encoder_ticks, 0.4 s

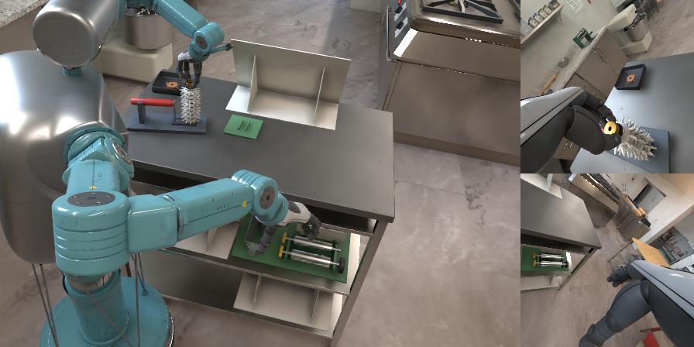R joints 40 120 -39 128 92 -38 27, 386 -442 197, 0 0 -100, 100 0 0, 96, tips 15 -12 123, 21 106 124, 4 106 125. L joints 130 34 -126 104 105 -105 168, 445 281 180, 0 0 -100, 34 -94 0, 18, tips 15 -29 124, 24 -62 125, 6 -62 125. Torso joints 291. Base. Camera 2 -919 904, 40 64 -66, 88 -46 9
2498,3417,1608,3502,3095,1619,2358,96,15,-12,123,21,106,124,4,106,125,3522,2430,619,3231,3245,851,3965,18,15,-29,124,24,-62,125,6,-62,125,291,0,0,2048

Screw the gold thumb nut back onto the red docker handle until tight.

2496,3415,1610,3502,3093,1617,2360,96,15,-12,123,21,106,124,4,106,125,3568,2503,612,3412,3040,931,3706,3,15,-40,122,23,-57,124,6,-57,123,291,0,0,2048
